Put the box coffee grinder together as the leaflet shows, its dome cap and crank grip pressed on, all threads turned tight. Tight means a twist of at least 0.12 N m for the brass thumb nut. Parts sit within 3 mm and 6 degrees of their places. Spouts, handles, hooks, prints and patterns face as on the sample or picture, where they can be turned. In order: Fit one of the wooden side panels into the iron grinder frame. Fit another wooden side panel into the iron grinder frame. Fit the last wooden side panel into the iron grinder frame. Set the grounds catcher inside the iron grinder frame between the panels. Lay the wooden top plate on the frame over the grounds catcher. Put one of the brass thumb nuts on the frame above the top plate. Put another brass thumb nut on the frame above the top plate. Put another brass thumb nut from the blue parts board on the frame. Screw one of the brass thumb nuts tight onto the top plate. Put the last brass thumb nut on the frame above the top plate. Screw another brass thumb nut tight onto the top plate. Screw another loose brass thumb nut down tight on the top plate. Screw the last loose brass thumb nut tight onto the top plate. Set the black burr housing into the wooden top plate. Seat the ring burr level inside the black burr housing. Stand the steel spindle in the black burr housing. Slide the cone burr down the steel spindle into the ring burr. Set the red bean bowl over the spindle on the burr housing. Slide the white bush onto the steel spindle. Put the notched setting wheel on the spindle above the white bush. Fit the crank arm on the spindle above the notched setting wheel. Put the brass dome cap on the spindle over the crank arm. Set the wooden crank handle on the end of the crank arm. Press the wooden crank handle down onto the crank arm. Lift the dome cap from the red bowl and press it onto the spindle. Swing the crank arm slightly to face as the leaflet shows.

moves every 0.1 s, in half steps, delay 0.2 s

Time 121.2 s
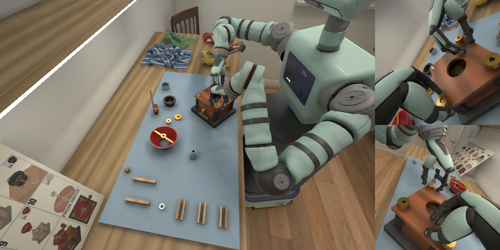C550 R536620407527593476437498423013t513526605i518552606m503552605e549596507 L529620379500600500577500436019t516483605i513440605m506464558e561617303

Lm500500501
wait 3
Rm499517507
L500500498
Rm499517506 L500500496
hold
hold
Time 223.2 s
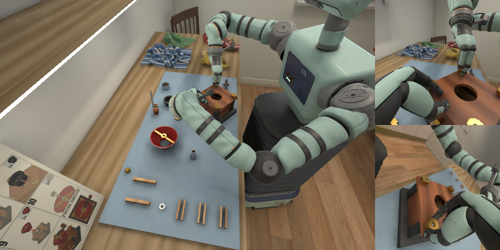C550 R532620413499600500499500400011t513523605i513556605m505537563e547590505 L519621388565568534544503410004t515470603i515445606m505463559e556614310

R500498498500506500500m500500497
R500498498500540500500t503522492i504479492m500500497e506492508
R504498496502576500500t503519494i504481493
R504498496500594500500t504520493i503480492m500500497
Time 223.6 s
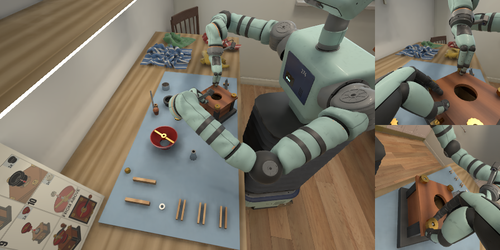C550 R531620413499600500493500400007t512525604i513553605m505537559e547590506 L519621388565568534544503410004t515470603i515445606m505463559e556614310

R504498494500590500500t505522492i501479491
R502496496500556502500t507521492m500500497
R500496498500520502500
Rt511522492m500500498
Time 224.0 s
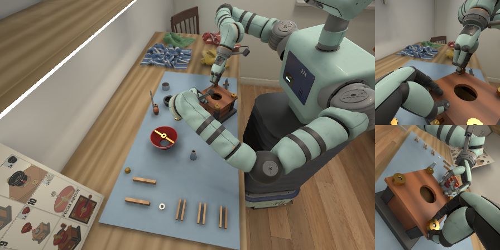C550 R532620413500600501436500424006t507526603i513552605m505537556e547582505 L519621388565568534544503410004t515470603i515444606m505463559e556615310

hold
Rt509517495i502485495
Rt503506499i500495499
Rt500499500i500501500m500500501
Rt500499500i499501500
Rt501498500i500502500
Rt501498500i500502500
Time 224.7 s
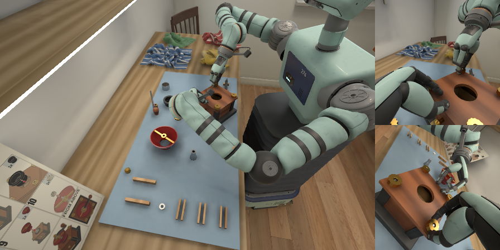C550 R532620413499600500433500426007t507525604i514553605m505537554e547581504 L519621388565568534544503410004t515470603i515444606m505463559e556615310

Rt502494500i500505500m500500501
R500498496t503494500i499506500m500500504
Rt504496501m500500505
Rt504498501i499502500m500500505
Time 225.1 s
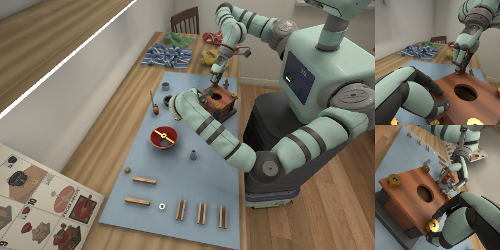C550 R532620413499600501432500426014t508521604i514557605m505537555e547581504 L519621388565568534544503410004t515470603i515445606m505463559e556615310

Ri499501500m500500504
hold
Rt501500500
Rm500500501
hold
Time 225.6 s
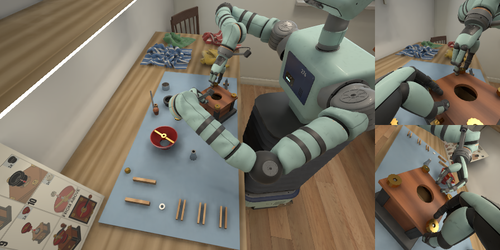C550 R532620413499600501432500426019t512517605i513561605m505537562e547581504 L519621388565568534544503410004t515470603i515445606m505463559e556615310

R500498498498500498500
R500498498494498494500
R498500500492494488500
R496500500490492486500
R496498500487492484500
R498498500483490481500
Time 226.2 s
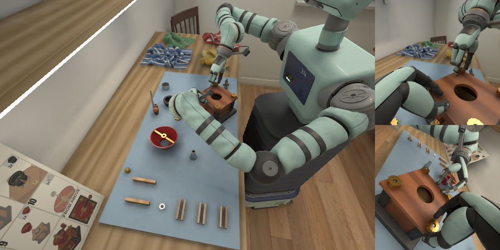C550 R532620413504600497434500425019t512518605i513561605m505536562e548582506 L519621388565568534544503410004t515470603i515445606m505463559e556615310

R496500500481488477500
R496500500481488473500
R496500500481488473500e508536510
R496500498481486473500
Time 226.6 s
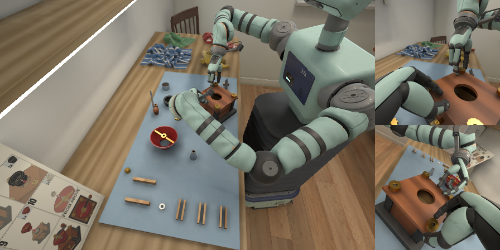C550 R531620414519597486440500420019t512518605i513561605m505536562e551586510 L519621388565568534544503410004t515470603i515445606m505463559e556615310

R496500498481486471500
R496502498483488471500
R496502498485486470500
R496502498485486470500
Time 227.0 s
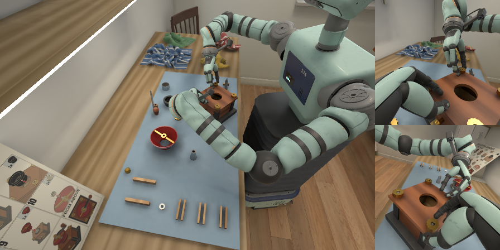C550 R531620414541587475449500414019t512518605i513561605m505536562e553593511 L519621388565568534544503410004t515470603i515445606m505463559e556614310

R496502496485486468500
R496502496487486468500
R498502496489488472500
R500500498493494482500
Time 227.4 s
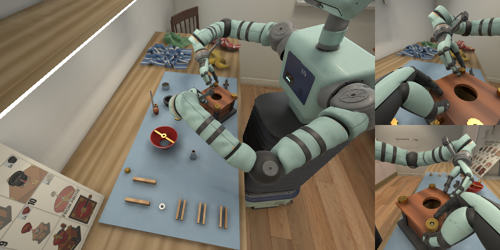C550 R531621414563572471458500409019t512518605i513561605m505536562e551601509 L519621388565568534544503410004t515470603i515445606m505463559e556614310

hold
hold
R500498496500500500500
hold
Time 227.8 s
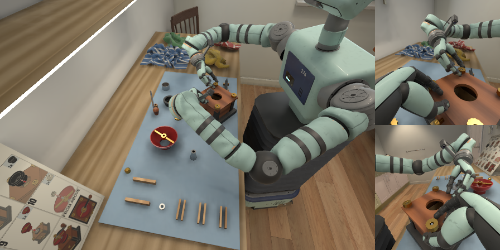C550 R531621414574561471463500407019t512518605i513561605m505536562e550604506 L519621388565568534544503410004t515470603i515445606m505463559e556614310

Rt500503500i500497500
Rt500505499i500496499
Rt501515497i501486497m500500498
Rt500504500i500497500m499500500
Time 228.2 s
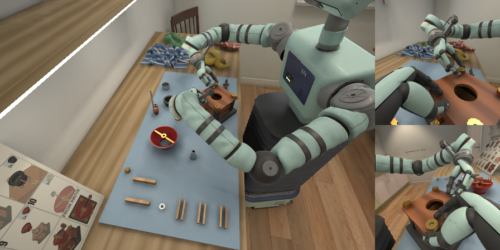C550 R531621414574560470463500407017t513519605i513560605m505536562e550604506 L519621388565568534544503410004t515470603i515445606m505463559e556614310

Rt500497501i500499501m500500501
R502498496t501508498i501494499m500500501
Rt503524491i504478491m500500498
Rt505538481i507466481
R500498498500502500500t505536481i505466480m500500497
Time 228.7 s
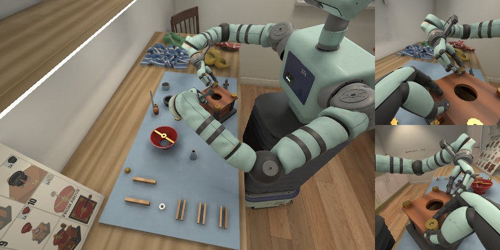C550 R531621414574561470463500407010t513523604i513554605m505536562e550604506 L519621388565568534544503410004t515470603i515445606m505463559e556614310

R502496498500516500500m500500497
R502498500500530500500
R502498502500536500500i506468481m500500497
R502498502500538500500
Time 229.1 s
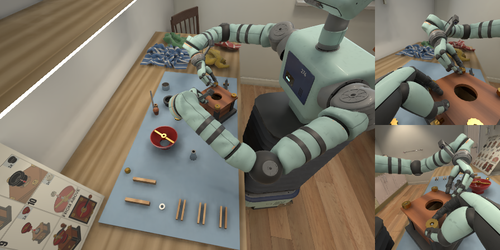C550 R531621414573560469461500408006t513526604i514552604m505536559e551604508 L519621388565568534544503410004t515470603i515445606m505463559e556614310

R502500500500538500500
R502500500500536500500i506467480m500500498
R500498498500522500500
L508522496
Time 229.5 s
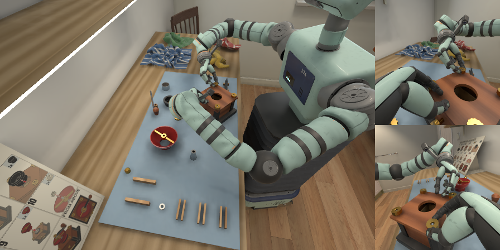C550 R531620414560561448435500424005t511527603i514553605m505536556e559601516 L519621388565568534544503410004t515470603i515445605m505463559e556614310

Rm500501498
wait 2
R500498496
hold
Rt509533482
hold
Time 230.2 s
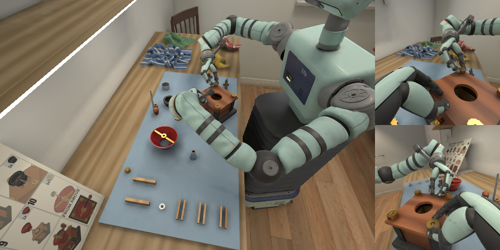C550 R531620414555561443428500431005t510527603i514553605m505537553e561599518 L519621388565568534544503410004t515470603i515445605m505463559e556614310

R500498496 L508522494
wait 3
Rt507525489i504475488
Rt502508498i501492498
Rt500499500i500501500
Rt500499500
Rt500498500i500501500
Rt501498500i500502500
Rt501493500i500506500m500500502
Rt503492501i500507500m500500505
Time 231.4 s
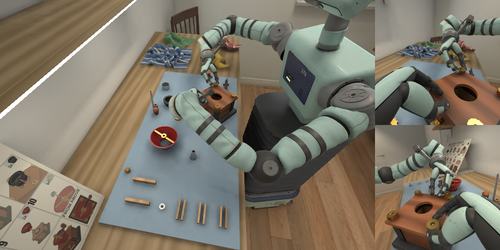C550 R531620414555560442428500431009t510524603i514556605m505537553e561599518 L519621388565568534544503410004t515470603i515445605m505463559e556615310

Ri499504500
Rt502497501i499501500m500500505
Rm500500504
Rt500501500m500499504
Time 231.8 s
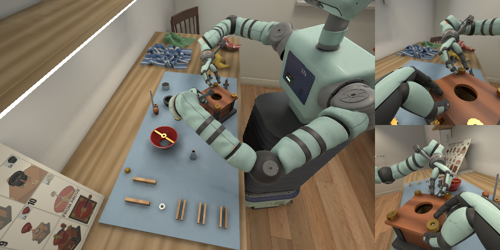C550 R531620414555560442428500431020t512517604i513562605m505537558e561599518 L519621388565568534544503410004t515470603i515445605m505463559e556615310

Rm500500502
Rm500500501
Rm500500501
R500498498500496500500
R498500496500484500500
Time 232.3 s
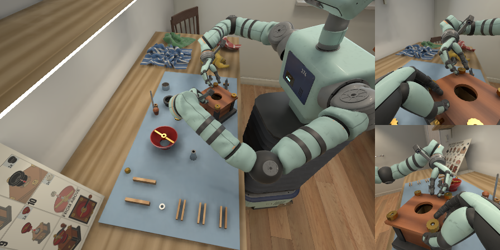C550 R531620414555560442428500431019t512517604i513561605m505537561e561599518 L519621388565568534544503410004t515470603i515445605m505463559e556615310

R496502494502470500500
R496500492502464500500
R496498492500462500500
R498498492500462500500
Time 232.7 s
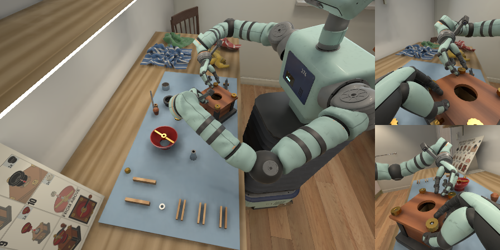C550 R531621414563561452439500420019t512517604i513561605m505537562e558602515 L519621388565568534544503410004t515470603i515445605m505463559e556615310

R500498492500466500500
R500498494500480500500
hold
hold
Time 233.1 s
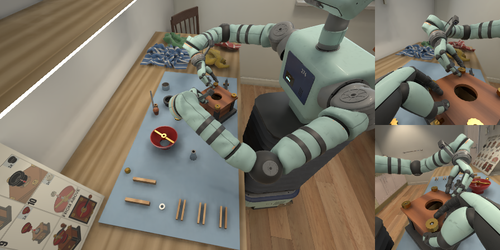C550 R531621414574560470462500407019t512517604i513561605m505537562e550605507 L519621388565568534544503410004t515470603i515445605m505463559e556615310

R500498498502500500500
Rt500502500i500497500
Rt501510498i501490498m500500499
R502498496t500502500i500498500m500500501
Rt500503500i500496500m500500501
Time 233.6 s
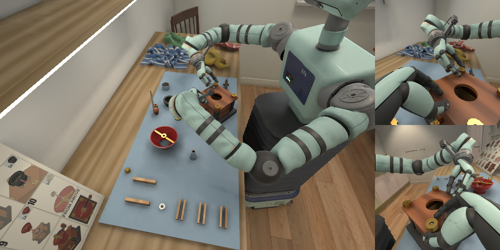C550 R531621414574560471463500407018t513518604i513561605m505537562e550605506 L519621388565568534544503410004t515470603i515445605m505463559e556615310

Rt500499500i500501500
Rt501515496i502484495m500500498
Rt503530488i504471487m500500497
Rt504536482i506466481
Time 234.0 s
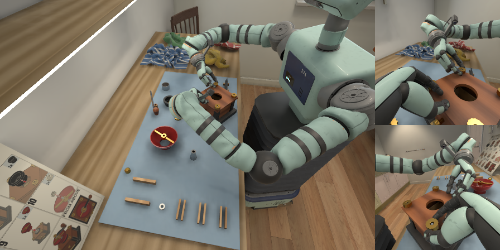C550 R531621414574560471463500407012t513522604i513556605m505536563e550605506 L519621388565568534544503410004t515470603i515445605m505463559e556615310

R500498498500502500500m500500497
R502498500500516500500t504535481i505467481
R502498500500530500500m500500497
R502498502500536500500
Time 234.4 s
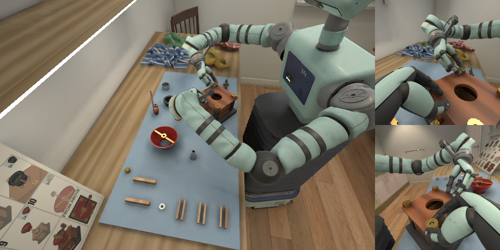C550 R531621414573560469461500408006t513525604i514552604m505536559e550605506 L519621388565568534544503410004t515470603i515445605m505463559e556615310

R502498502500538500500i506467481m500500497
R502498500500538500500
R502498500500538500500
R502500500502538500500t507533482i506466479m500500498
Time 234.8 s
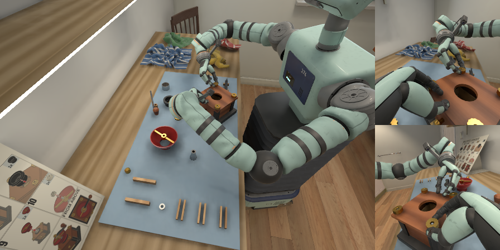C550 R531621414562561450437500422005t511527603i514553605m505537556e557603514 L519621388565568534544503410004t515470603i515445605m505463559e556615310

R500500498502534500500
R500500498500522500500
Rm500501499
Rt509531483
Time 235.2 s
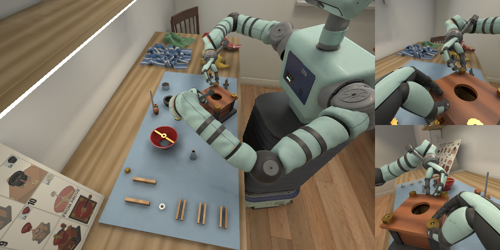C550 R531620414547561436420501441004t510528603i514554605m505537554e563596520 L519621388565568534544503410004t515470603i515445605m505463559e556615310

hold
hold
R500498496500500500500
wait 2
Rt510531484
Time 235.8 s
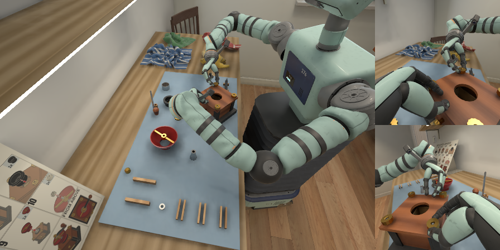C550 R532620414547561436419501441005t510529602i514554605m505537553e564595521 L519621388565568534544503410004t515470603i515445605m505463559e556615310

R500498496500500500500
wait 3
Rt508523490i504473487
Rt503507498i501492497
Rt500499500i500501500
Rt500499500i500501500
Rt500498500i500501500
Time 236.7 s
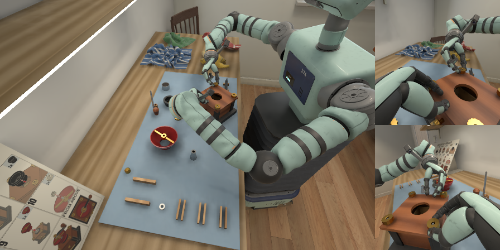C550 R532620414547561436419501441005t510528602i514554605m505538553e564595521 L519621388565568534544503410004t515470603i515445605m505463559e556615310

Rt501498500i500502500
Rt502493501i500505500m500500502
Rt503491502i499505500m500500505
Rt503492502i499503500
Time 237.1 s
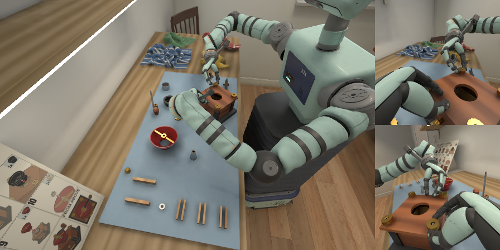C550 R532620414547561436419501441010t509525602i514557605m505538553e564595521 L519621388565568534544503410004t515470603i515445605m505463559e556615310

Rt502496501m500500505
Rm500500504
Rt501500500m500499504
hold
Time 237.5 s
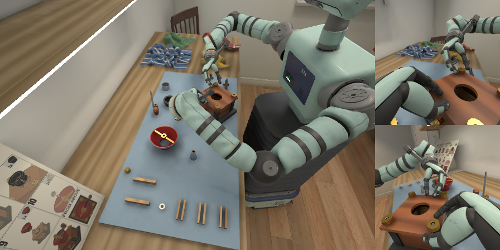C550 R532620414547561436419501441020t512517604i513561605m505537559e564595521 L519621388565568534544503410004t515470603i515445605m505463559e556615310

hold
Rt500501500i500499500 L508506492i500509498
R500496498 L506490486490498500500t498502501i500506499m500500501
R500488498 L501478462484492505500t498505501i499503499m500500502
R502478496500502500500 L496470440478486509500t499506501i498496500m500500503
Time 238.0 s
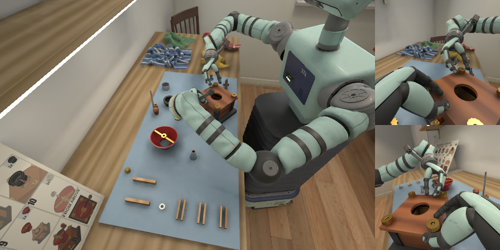C550 R531620414547561436419501441019t513517604i513561605m505536562e564595521 L519621387565569533544502410004t514470603i515444606m505463559e556614310

R504468498 L494476428474482511500t499505501
R504462500 L491482424472480511500
R502468500 L489488422472478513500
R500476500 L487490422474478513500
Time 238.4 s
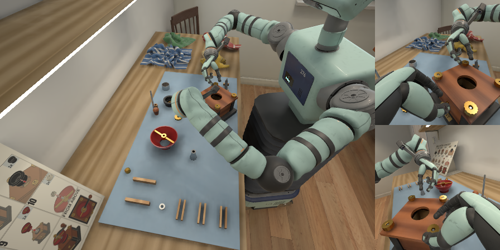C550 R531616414547560435418501442018t513518604i513561605m505536562e564593521 L517617376558577528553492415008t513475604i513446605m505463562e558606301

R502488498 L487490422476476513500
R502496498 L487492424476476515500t500497500i500501500
L489494424476476515500t500496499i500503499
L489494422478476515500t501483495i502515495m500500498
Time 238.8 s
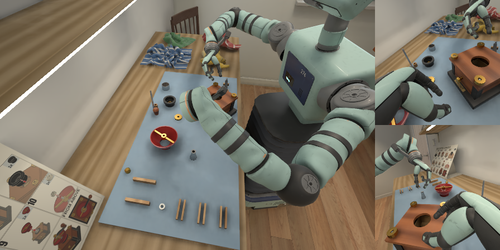C550 R531611414547560435418501442018t513518604i513560605m505536562e564590521 L514615358545586522568482429010t512477604i513445605m505463562e565598291

L489494422480474515500t500499500i500502500m500501500
L489494424481474517500t501490497i501509498m500500499
L489496424481474517500t500507503i499493503m500500501e531494477
L489496424483474517500t501497499i501503499m499500500
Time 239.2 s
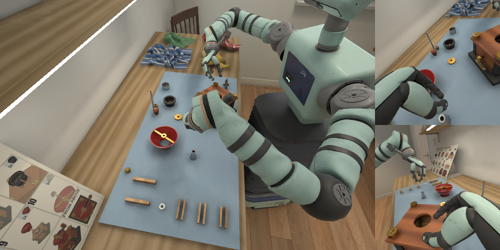C550 R531611414547560435419501442018t513518604i513560605m505536562e564590521 L510614341531594515582481446000t513467602i514454603m505463561e573593283

L489496424483474519500t500507502i499494502m500500501
L489494424485474519500
L490494430487474518500
L492496438489478516500
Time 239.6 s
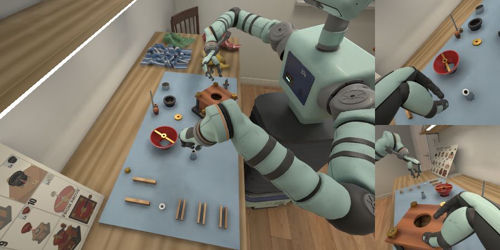C550 R531611414547560435419501442018t513518604i513560605m505536562e564590521 L507614326518598508592486464000t513468603i514452604m505463562e582591277

L494498454492484512500
L497498470494488508500
L500496486
hold
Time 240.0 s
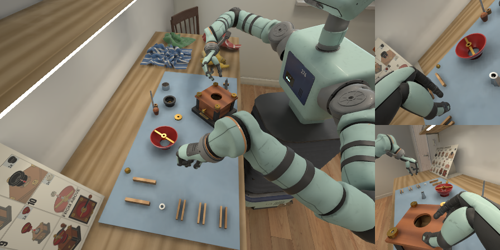C550 R531611414547560435419501442018t513518604i513560605m505536562e564591521 L504614311505600501598495482005t513473604i513448605m505463563e589590273

hold
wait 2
R504498502 L502498500
R504496504
R504496504
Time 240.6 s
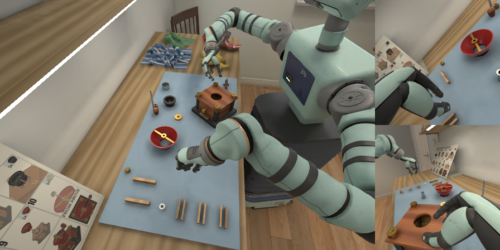C550 R531611414547560435419501442018t513518604i513560605m505536562e564591521 L504613308502600499599497486005t513474604i513448605m505463563e589590273

hold
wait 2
Rt500497501i500505501m500500504
Rt500488501i501514501m499504518
Rt500479500i503522500m498523536
